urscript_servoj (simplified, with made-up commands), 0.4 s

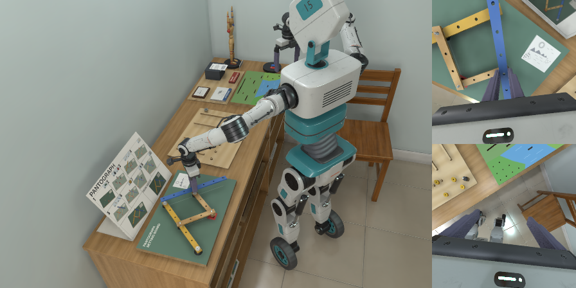R joints 109 37 -89 105 -72 98 -111, 417 -143 331, 0 0 -100, 0 -100 0, 128. L joints 59 118 -98 101 -80 52 58, 155 632 81, 1 0 -100, 98 -18 1, 21. Torso joints 390. Base. Camera -918 1071 1344, 66 -36 -66, -53 -84 -8
right: servoj([1.9043, 0.6511, -1.5468, 1.8312, -1.2535, 1.7177, -1.9344])
right: rq_move(0)
left: servoj([1.0279, 2.0628, -1.7131, 1.7585, -1.4024, 0.9112, 1.0131])
left: rq_move(213)
set_torso([0.390])
set_base([0.000, 0.000, 0.0000])

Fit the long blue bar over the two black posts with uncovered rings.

left: servoj([1.0245, 2.0415, -1.7287, 1.7414, -1.3988, 0.9000, 1.0033])
left: rq_move(225)
set_base([0.000, 0.000, 0.0002])
